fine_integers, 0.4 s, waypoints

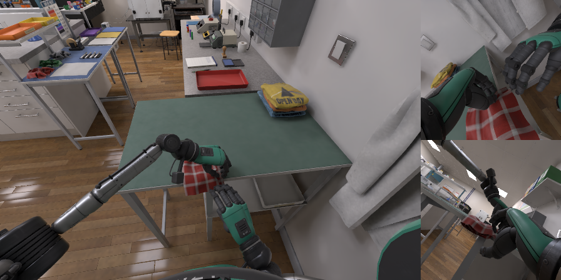R 313 -65 900, 81 31 -50, 47 18 86, 66, tips 15 7 124, 21 87 126, 4 87 125, -13 88 121, -28 89 109. L 401 -90 919, 0 -24 -97, 1 97 -24, 4, tips 16 -37 124, 21 -56 125, 4 -56 125, -13 -57 121, -28 -59 110. Base. Head -8 45. Camera 92 -11 1423, 68 -10 -73, -14 -99 0
31284,-6452,89996,13112,19129,10953,6568,1476,656,12420,2067,8706,12557,403,8743,12514,-1257,8773,12144,-2802,8943,10869,40085,-8966,91883,-199,-31168,3863,393,1551,-3738,12396,2083,-5616,12491,397,-5648,12512,-1267,-5692,12110,-2754,-5909,10958,0,0,0,-1398,7849

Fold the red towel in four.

31287,-6455,89993,13113,19129,10952,6587,1485,632,12418,2063,8725,12556,406,8762,12516,-1254,8792,12144,-2796,8961,10863,40173,-9117,93433,-196,-31165,3853,550,1455,-3605,12441,2082,-5621,12490,397,-5596,12538,-1268,-5745,12111,-2752,-5944,10958,9,1,0,-1403,7849
